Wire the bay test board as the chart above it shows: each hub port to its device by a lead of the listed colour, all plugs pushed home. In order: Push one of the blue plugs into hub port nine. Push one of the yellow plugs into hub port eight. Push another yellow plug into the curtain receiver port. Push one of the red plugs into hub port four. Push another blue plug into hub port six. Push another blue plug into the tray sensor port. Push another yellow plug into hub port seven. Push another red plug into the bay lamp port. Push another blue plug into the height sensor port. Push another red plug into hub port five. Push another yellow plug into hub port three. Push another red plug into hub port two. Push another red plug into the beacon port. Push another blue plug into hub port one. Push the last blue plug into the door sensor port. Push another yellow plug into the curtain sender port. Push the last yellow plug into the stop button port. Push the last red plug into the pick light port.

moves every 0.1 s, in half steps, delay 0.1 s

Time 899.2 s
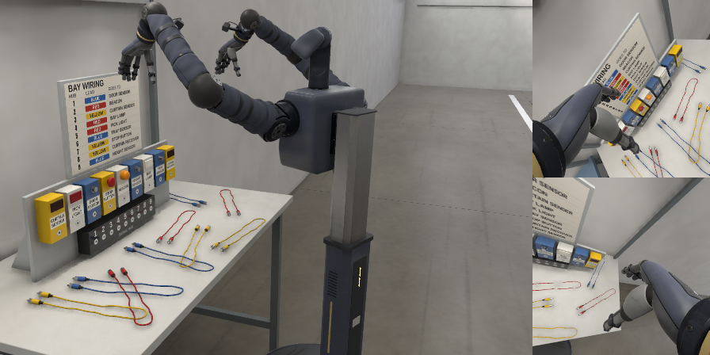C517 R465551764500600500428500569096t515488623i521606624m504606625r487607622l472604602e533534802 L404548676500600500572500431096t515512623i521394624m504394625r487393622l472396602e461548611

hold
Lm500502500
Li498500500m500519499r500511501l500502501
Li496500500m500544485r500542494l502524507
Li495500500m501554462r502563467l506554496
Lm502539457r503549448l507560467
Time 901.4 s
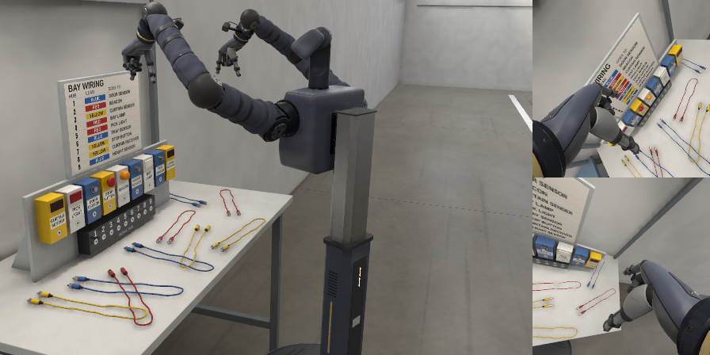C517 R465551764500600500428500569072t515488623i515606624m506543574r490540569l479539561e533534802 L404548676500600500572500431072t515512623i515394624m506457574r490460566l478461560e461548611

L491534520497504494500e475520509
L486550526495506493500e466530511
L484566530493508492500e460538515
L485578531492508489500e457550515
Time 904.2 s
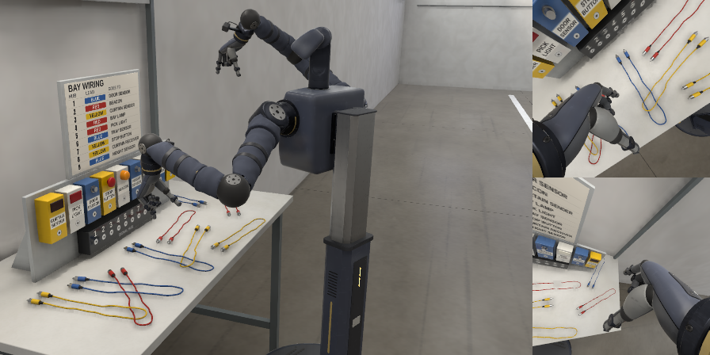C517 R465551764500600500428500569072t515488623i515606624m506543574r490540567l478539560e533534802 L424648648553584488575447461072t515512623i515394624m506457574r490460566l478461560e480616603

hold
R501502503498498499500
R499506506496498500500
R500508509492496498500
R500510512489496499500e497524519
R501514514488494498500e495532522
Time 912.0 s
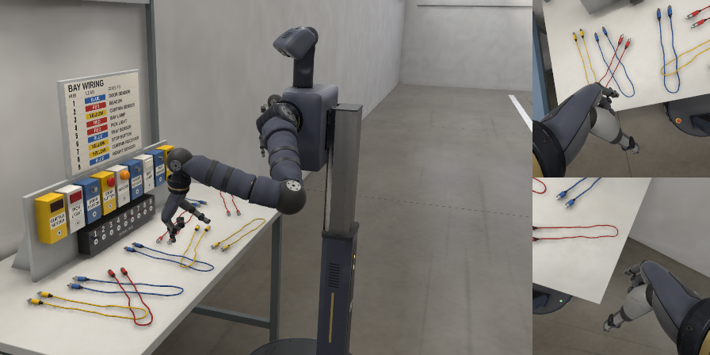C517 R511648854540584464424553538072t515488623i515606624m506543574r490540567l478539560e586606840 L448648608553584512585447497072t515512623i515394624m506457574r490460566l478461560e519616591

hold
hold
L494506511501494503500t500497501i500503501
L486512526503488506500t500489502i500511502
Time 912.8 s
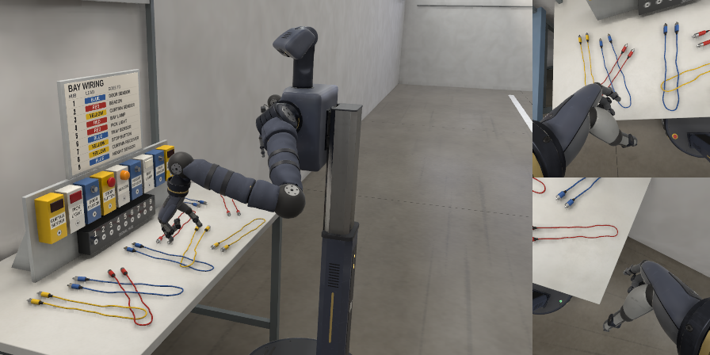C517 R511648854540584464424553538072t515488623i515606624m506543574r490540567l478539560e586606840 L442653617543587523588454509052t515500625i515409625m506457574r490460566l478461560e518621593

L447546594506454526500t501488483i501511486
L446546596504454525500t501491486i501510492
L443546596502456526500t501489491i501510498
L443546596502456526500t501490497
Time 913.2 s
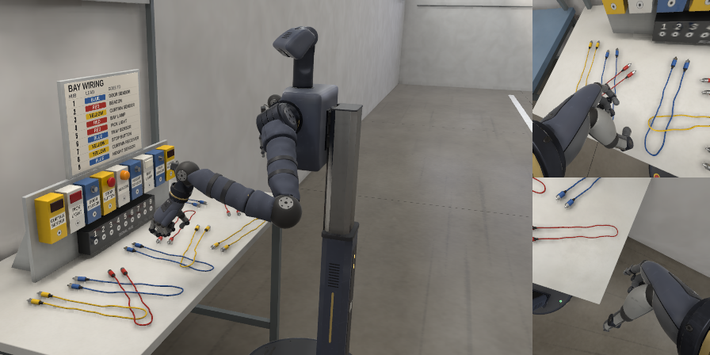C517 R511648854540584464424553538072t515488623i515606624m506543574r490540567l478539560e586606840 L428665641513592537587471540027t517484608i517427608m506457574r490460566l478461560e514634602

L443544596500454525500t501489499i501505500
L443544596498454524500t500496500i500501500
L443542596496456523500t499497498i501507497m500500498r500500498l501500498
L442542598497456521500t500501500i500502500m500499500r500500499l501500500
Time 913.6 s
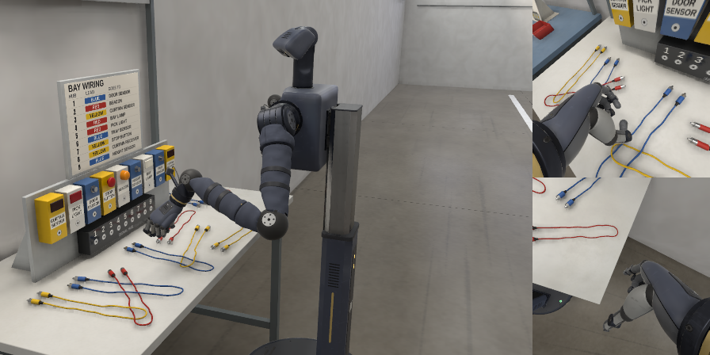C517 R511648854540584464424553538072t515488623i515606624m506543574r490540567l478539560e586606840 L414675661484592536572486568014t517473606i517433607m506457574r490460566l478461560e505651622

L444542595496458520500t500498500m500500501
L450544587493464517500t501496499i501504499m500499500l500501500
L461544568493472512500t501489496i502511495m500500497r500500497l500500498
L472544546497480510500t500499500i500501500m500501500r500500501l500500501
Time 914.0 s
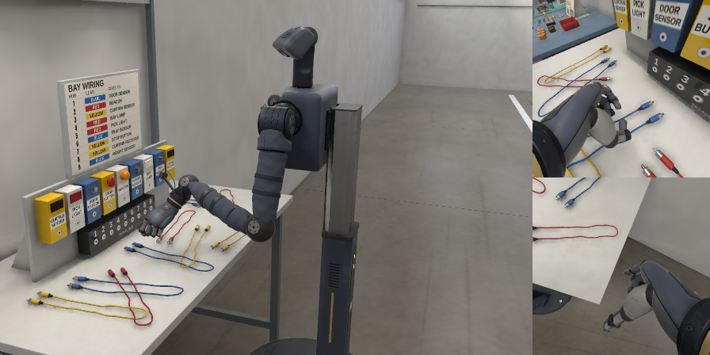C517 R511648854540584464424553538072t515488623i515606624m506543574r490540567l478539560e586606840 L402683679464590526553496585010t517471606i518436607m506456574r490460565l479461559e498659643

L486536522499488506500t500503502i499494503m500500501l500500501
L496524507m500500502
L500512500
hold
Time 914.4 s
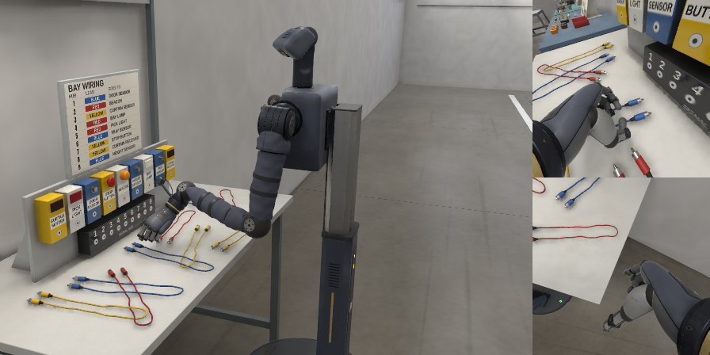C517 R511648854540584464424553538072t515488623i515606624m506543574r490540567l478539560e586606840 L398690685458588521544500590009t518470606i518436608m506456574r490460566l479461559e496661653

hold
hold
L493508505
L483516511e481498506
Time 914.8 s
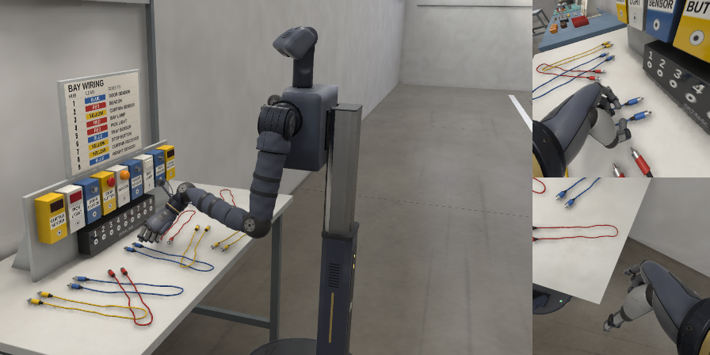C517 R511648854540584464424553538072t515488623i515606624m506543574r490540567l478539560e586606840 L398691686458588521545500590010t518471606i518435608m506457574r490460566l479461559e496661654

L472526521500502500500e462492498
L469534524e459490500
L474536518
L485532510
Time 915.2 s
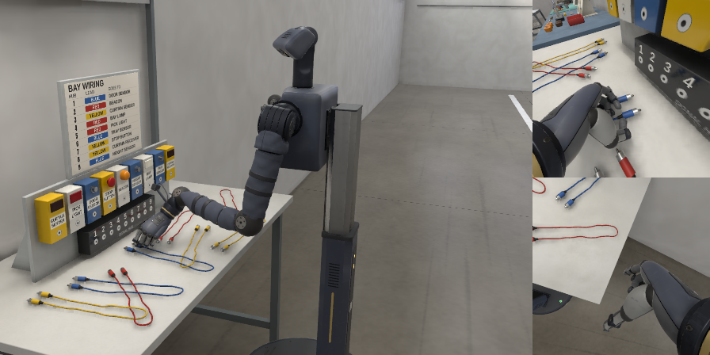C517 R511648854540584464424553538072t515488623i515606624m506543574r490540567l478539560e586606840 L392698690458588521545500589010t518471606i518435608m506457574r490460566l479461559e489659655

L495522504500502500500
L500514500
hold
hold
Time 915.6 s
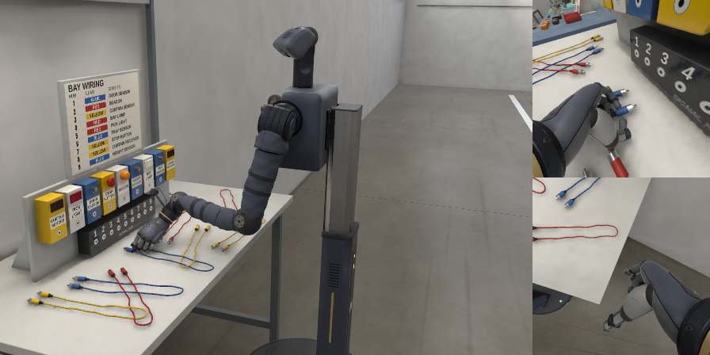C517 R511648854540584464424553538072t515488623i515606624m506543574r490540567l478539560e586606840 L391701691458588521546500589010t518471606i518435608m506457574r490460566l479461559e489659655

Lt500496500i500504500
Lt499495500i500505500
L500504500i500505500
L500504500t500498500i500499500
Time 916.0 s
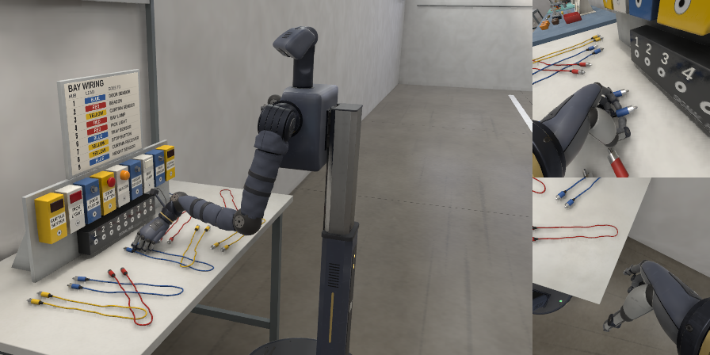C517 R511648854540584464424553538072t515488623i515606624m506543574r490540567l478539560e586606840 L391701690458588521546500589005t518467606i518438608m506457574r490460566l479461559e489659655

hold
Lt500502499i500503499r500500499
Lt500499499i501506498m500500497r500500497l500499498
Lt500497498i501507497l501500497
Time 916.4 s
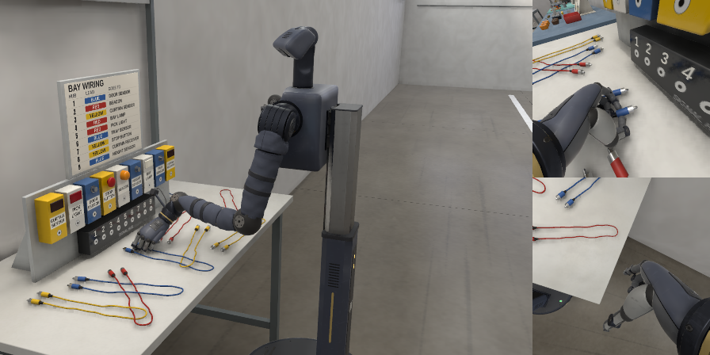C517 R511648854540584464424553538072t515488623i515606624m506543574r490540567l478539560e586606840 L391701690458588521546500589004t518467605i518440607m506457573r490460565l479461559e489659655

Li501505498m500500497r500500497l501500497
Lt500495498i501505498m500500497r500500497l501499498
Lt500496499i501504499m500500497r500500497l500500498
Lt500494498i501507498m500500497r500500497l500500498
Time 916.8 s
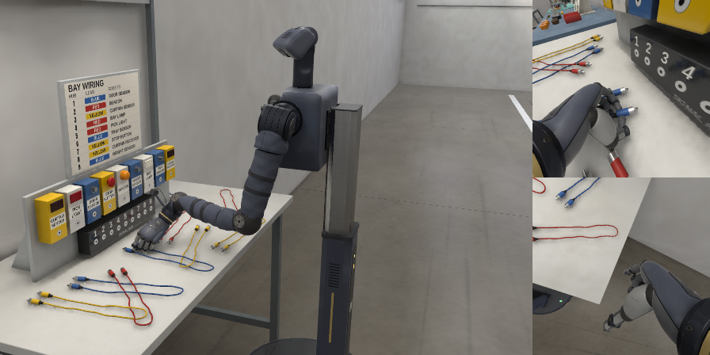C517 R511648854540584464424553538072t515488623i515606624m506543574r490540567l478539560e586606840 L391702691458588521546500589002t518466605i519441607m506457569r490460561l479460555e489660656

Lt501488494i502513494m500500497l500500498
L500500500t502482490i503518489m500500497r500499498l500499498
L500492500i504517489r500499498l500499498
L500480500i503517490m500499498l500499498
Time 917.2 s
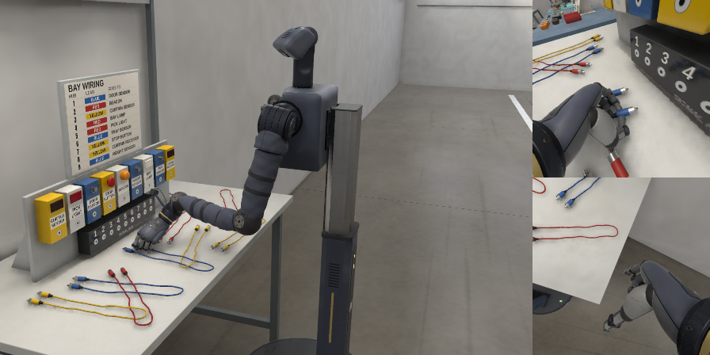C517 R511648854540584464424553538072t515488623i515606624m506543574r490540567l478539560e586606840 L391701690458588521546500589001t518466605i519442607m506457565r491460558l479460553e489660656

L501462503t501486494i502513494m500499498r499499498l500499498
L503452511503498499500t501491496i501509496m500499498
L506456531508498498500m500499498l500499499e486496508
L511464551514496496500r500499499e475492504
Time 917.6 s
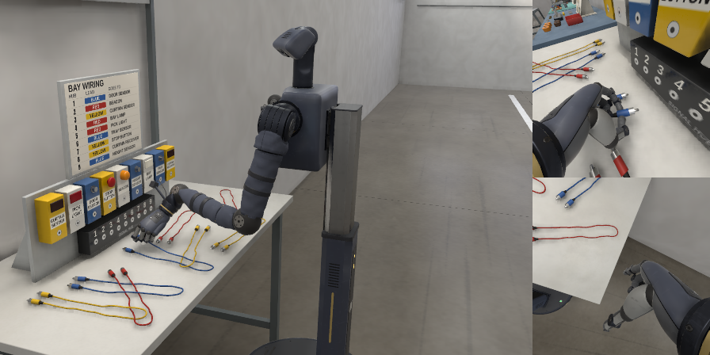C517 R511648854540584464424553538072t515488623i515606624m506543574r490540567l478539560e586606840 L392692694459588524545497589002t518466606i518442608m506455563r490459557l478458551e487659656

L517476573518494496500i502509495r500498499e464490508
L524490590522494494500e460488515
L526496598523494495500t501490495i502510495m500500501e459486521
L527494601523494495500t501488494i502512493e461486529
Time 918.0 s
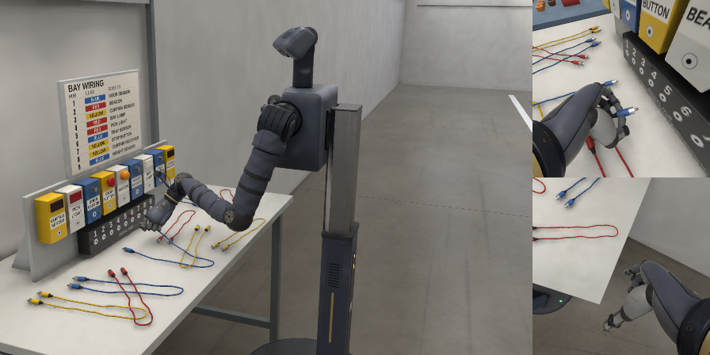C517 R511648854540584464424553538072t515488623i515606624m506543574r490540567l478539560e586606840 L396689710460586533541484590002t518466606i519442608m506455562r490457556l478458551e481657658

L528492599522492494500t502486493i503514492e477492547
L526492598521492495500t502484491i503515490e497498564
L527490601520494497500t502485492i503515491e506498572
L526488598517494498500t502489495i502510495m500500499r500499499e508494573
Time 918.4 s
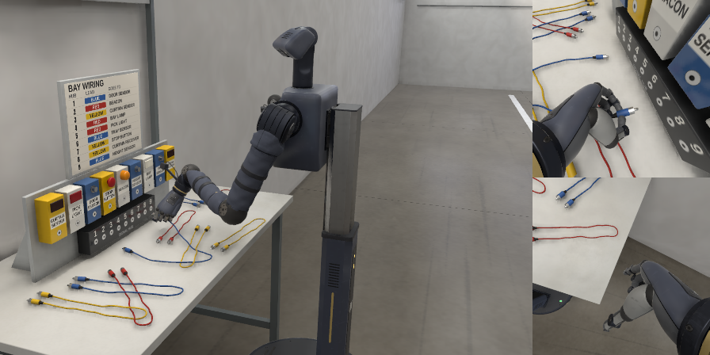C517 R511648854540584464424553538072t515488623i515606624m506543574r490540567l478539560e586606840 L402687732460580544535469588002t517466606i519442608m506455563r490457556l478458551e477656668

L520492588515494497500t502491496i501509496e500490564
L509500575513494498500i501509495e482484545
L494510553509496500500t502490495i502510494e468480526
L482518533504498500500e467480514
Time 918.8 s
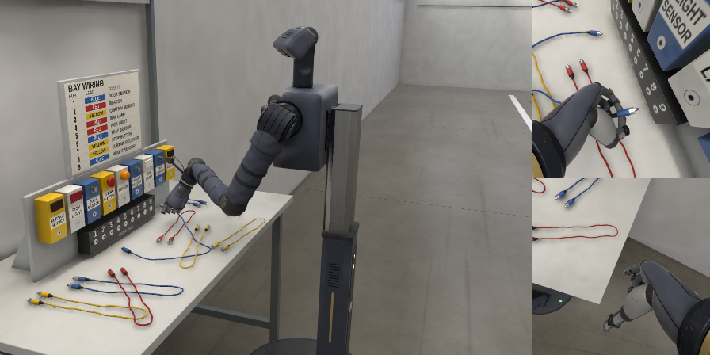C517 R511648854540584464424553538072t515488623i515606624m506543574r490540567l478539560e586606840 L404687752459576551531459586002t518466606i519442608m506455562r490456555l478458550e474652683

L476522519503500499500t502488494i502512493m500500501r500500501e474482511
L475522512t501486492i501514491e476484507
L481518506t502484491i500515490e478486502
L487510502t503482490i500517489e484490500
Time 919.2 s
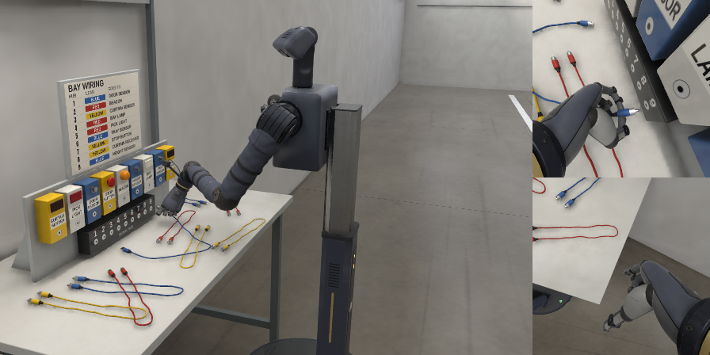C517 R511648854540584464424553538072t515488623i515606624m506543574r490540567l478539560e586606840 L400691755459575551530458586002t518466606i521442608m506455563r490456556l478458551e469649684

L495504502i501516490e491494500
Lt503487494i502512494m500500499r500500499
Lt501491496i501508496
Lt501491496
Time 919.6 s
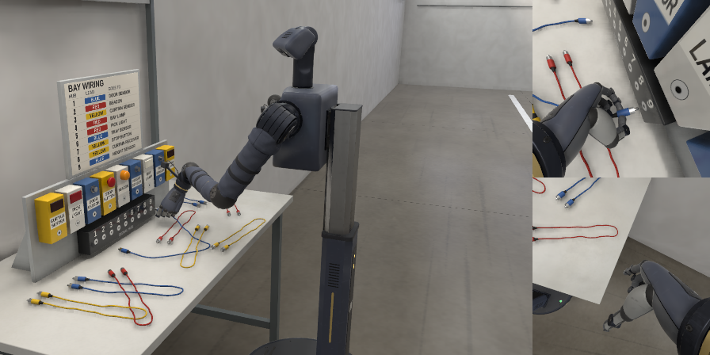C517 R511648854540584464424553538072t515488623i515606624m506543574r490540567l478539560e586606840 L398692755459575552530458585002t518466606i520442608m506455562r490456555l478458550e467648684

Li500509495
hold
hold
hold
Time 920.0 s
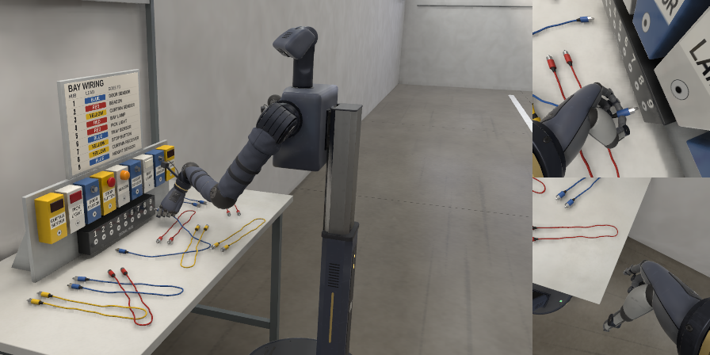C517 R511648854540584464424553538072t515488623i515606624m506543574r490540567l478539560e586606840 L398692755459575552530458585003t518466606i519442608m506455562r490456555l478458550e467648684

hold
hold
hold
hold
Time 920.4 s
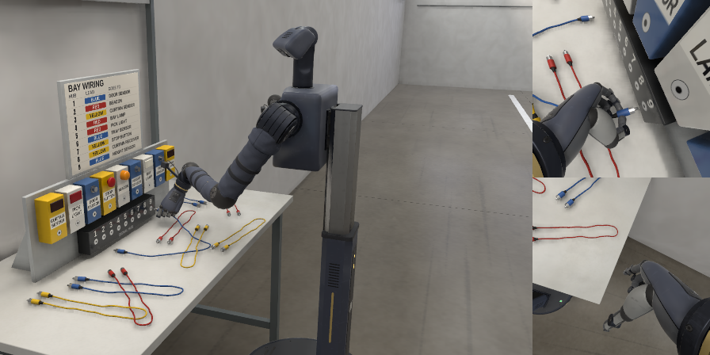C517 R511648854540584464424553538072t515488623i515606624m506543574r490540567l478539560e586606840 L398692755459575552530458585003t518466606i519442608m506455562r490456555l478458550e467648684

L496500500
L492500502
L489500503
L486500504
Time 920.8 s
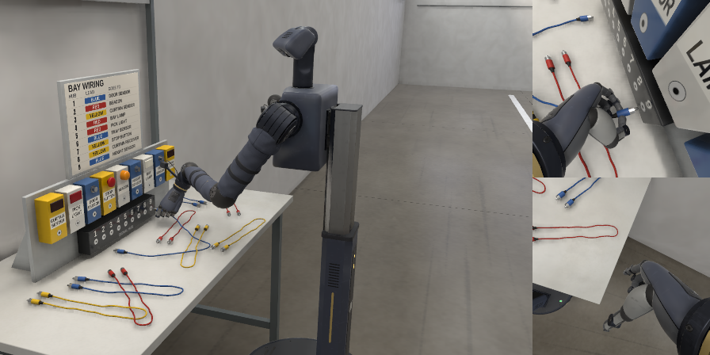C517 R511648854540584464424553538072t515488623i515606624m506543574r490540567l478539560e586606840 L397692756459575552530458586003t518466606i519442608m506455562r490456555l478458550e467647685

L486498504
L489498503
L494500503
L494500503
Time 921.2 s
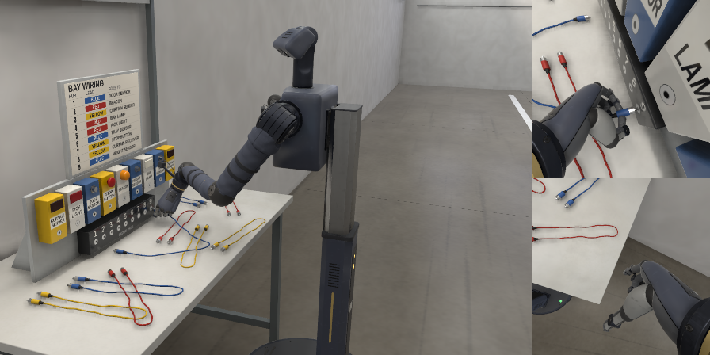C517 R511648854540584464424553538072t515488623i515606624m506543574r490540567l478539560e586606840 L395692756459575552530458586002t518466606i519442608m506455562r490456555l478458550e466646686

Lt502489495i502511494m500500501
Lt502487493i502513492
Lt503485492i503515491
Lt503483491i501517489
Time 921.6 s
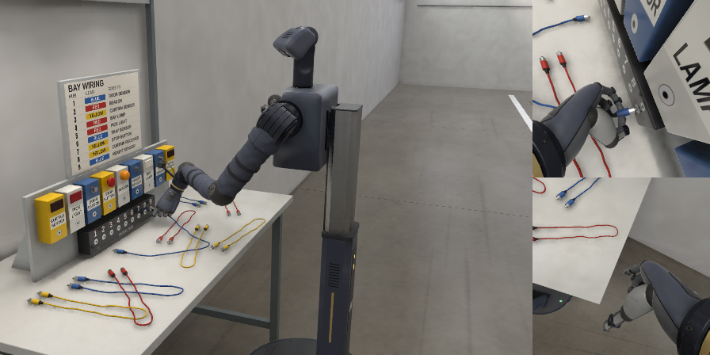C517 R511648854540584464424553538072t515488623i515606624m506543574r490540567l478539560e586606840 L395693756459575551530458586002t518465606i523442608m506455563r490456555l478458550e465646687

Lt503482490i501518488
Lt504481489
L497498501
L496496500
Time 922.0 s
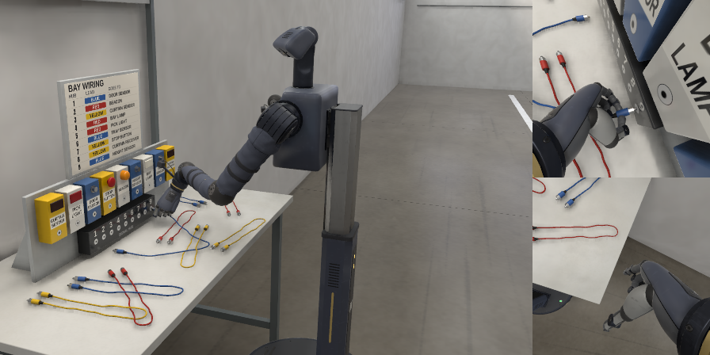C517 R511648854540584464424553538072t515488623i515606624m506543574r490540567l478539560e586606840 L395692757459575552530458585002t518465605i518442607m506455563r490456555l478458550e465646687

L493494501t502480489i504519488
L490492501e488492498
L489492503e483488498
L486492504e482488499
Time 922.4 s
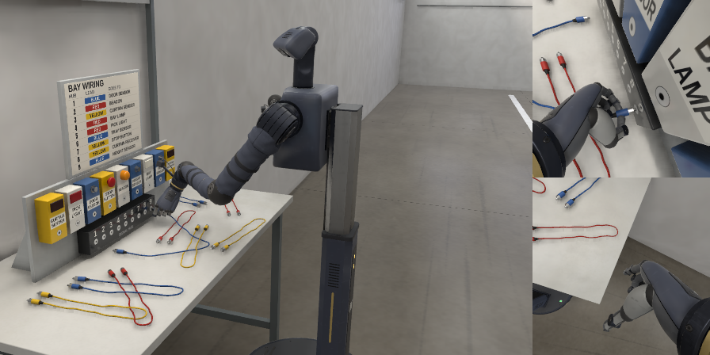C517 R511648854540584464424553538072t515488623i515606624m506543574r490540567l478539560e586606840 L394691757459575551530458586001t516465606i518442607m506455563r490456555l478458550e464645687

L485490506e484488500
L483490507e486488504
L482492508
L481494510
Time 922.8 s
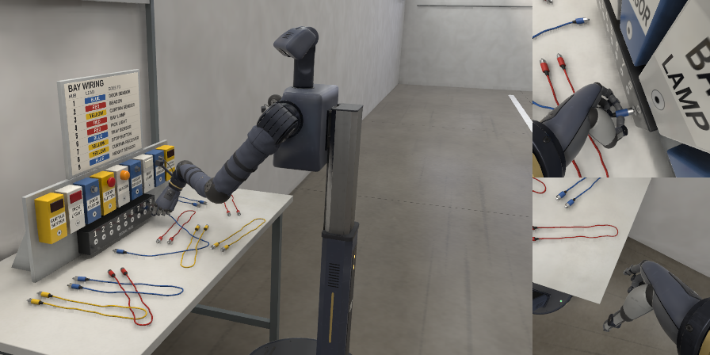C517 R511648854540584464424553538072t515488623i515606624m506543574r490540567l478539560e586606840 L393691757459576551530458586001t515465606i518442608m506455563r490456555l478458550e462643687

L482496508
hold
hold
hold
